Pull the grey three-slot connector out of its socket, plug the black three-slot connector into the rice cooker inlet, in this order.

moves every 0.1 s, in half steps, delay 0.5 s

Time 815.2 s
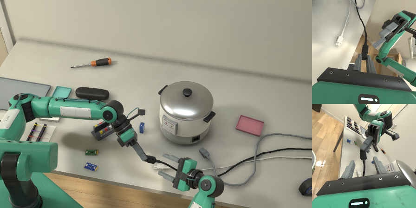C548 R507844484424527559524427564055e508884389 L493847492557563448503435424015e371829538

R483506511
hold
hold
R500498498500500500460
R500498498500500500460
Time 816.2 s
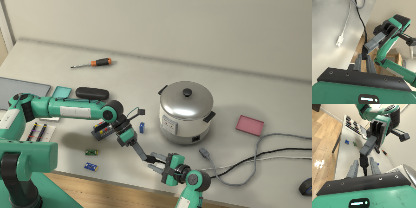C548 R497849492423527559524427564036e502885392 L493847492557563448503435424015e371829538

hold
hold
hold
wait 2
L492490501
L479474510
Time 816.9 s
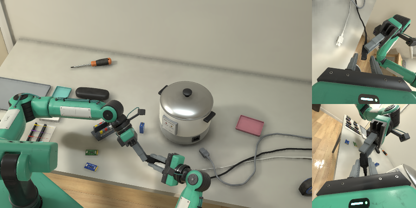C548 R497849492423527559524427564025e502885392 L493847492557563448503435424045e371829538

R508496501496504502500 L463456519
R525494510490510505500 L452442526
R546494518485518507500 L446438529
R560492523479524510500 L448438529
R566492524477526510500e524482520 L456448524
R568490526475528510500 L465458517
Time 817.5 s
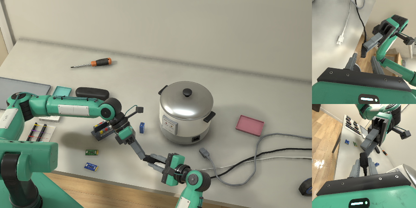C548 R497849492423527559524427564025e502885392 L490844494557563448503434425045e369828538

R566492526475528510500 L479472510
R568492524475528510500
R568492524477528512500
R570492526477528512500
R568494526475528510500
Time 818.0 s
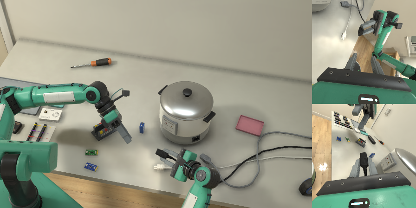C548 R511847497433531567542441570025e506882395 L477829501557563448503435424045e358821539

R568494524475528510500
R566496524475528510500
R566498524477528510500 L500498498
R562506525477526510500
R556520525475526510500
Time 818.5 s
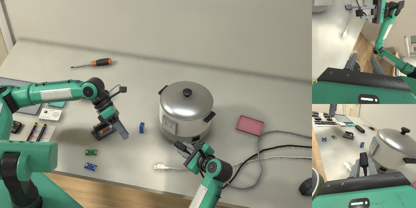C548 R529846505446541574564463567025e514876400 L475827502557563448503435424045e355820539

R542546526475526510500
R524574524479524510500
R508588521483520508500
R498584520486514505500
R492562521492510503500
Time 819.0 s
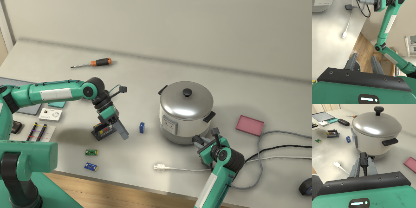C548 R546847512460554574582485556025e522867406 L475827502557563448503435424045e355820539

R488540525496506502500
R488518521
hold
R498498500
hold
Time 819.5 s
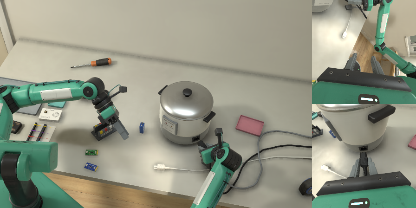C548 R550866519468564570591499542025e520867408 L475827502557563448503435424045e355820539

R500498498
R500496502
R499494508
R495494512
R495494512
R493494513
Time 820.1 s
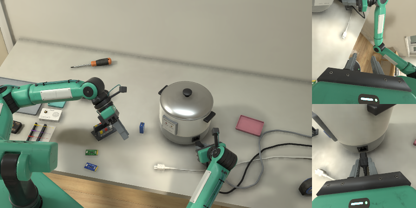C548 R548870522469564570592500540025e517868410 L475827502557563448503435424045e355820539

R493496513
R495498508
hold
R500498500500500500500
hold
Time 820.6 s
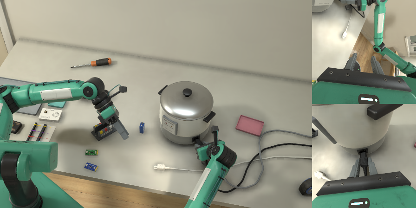C548 R547869525469564570592500540025e517866412 L475827502557563448503435424045e355820539

hold
hold
R495498512
R490498523
R485498531
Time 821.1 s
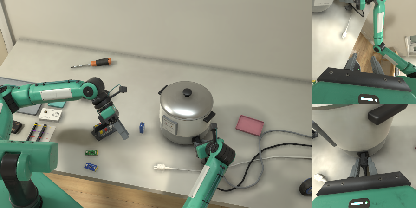C548 R546869527469565570592500540025e517865414 L475827502557563448503435424045e355820539

R485498533
R486498529
hold
hold
hold
R495498512
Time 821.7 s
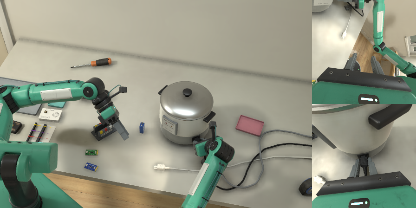C548 R545869529469565569591501541025e517864416 L476827502557563448503435424045e356820539

R497498506
R500498498
R501498494
R501498494
hold
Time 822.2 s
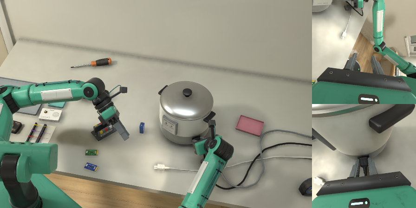C548 R545869530469566568591501540025e517863417 L476827501557563448503435424045e356820539

hold
hold
R500498496500500500500 B500500500
hold
hold
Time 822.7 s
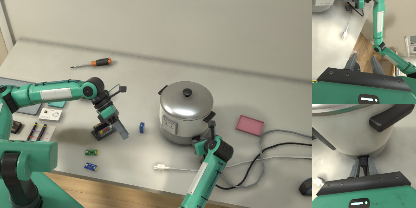C548 R545869530469565570592501540025e516864416 L475827502557563448503434425045e355820539

hold
hold
R500498498
hold
hold
R500498498500500500530
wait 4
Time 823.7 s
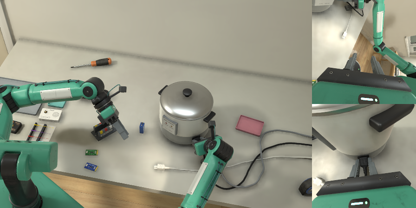C548 R545869530469565570592501540025e516864416 L475827502557563448503435424045e355820539

R505484488502500500500
R512466471
R516444456
R520430450
R522422448
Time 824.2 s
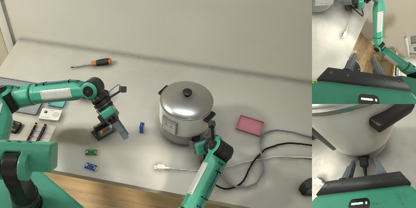C548 R545869530469565569592501540055e516864416 L475827502557563448503435424045e355820539

R520424450
R517436458
R511450467
R508470479
R503486490
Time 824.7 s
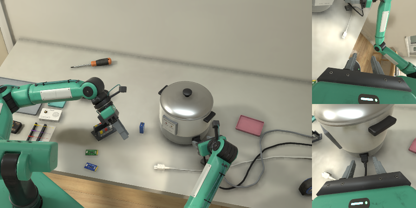C548 R548859523470565570592500540055e520864413 L475827502557563448503435424045e355820539

hold
hold
hold
hold
hold
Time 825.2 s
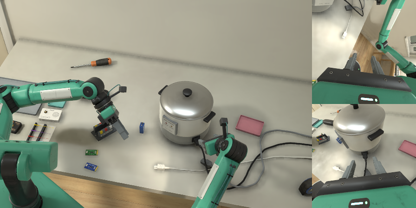C548 R552845513470564570592500540055e525861411 L475827502557563448503435424045e355820539

hold
hold
hold
hold
hold
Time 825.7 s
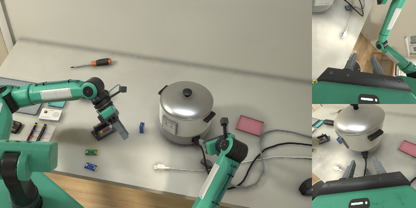C548 R552844513469565570592500540055e525861411 L475827502557563448503435424045e355820539

hold
hold
hold
hold
hold
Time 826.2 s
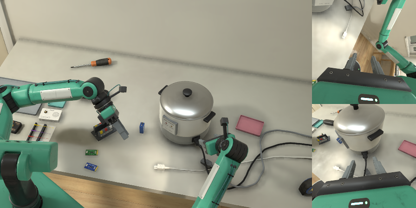C548 R552844513469565570592500540055e525861411 L475827502557563448503435424045e355820539

done
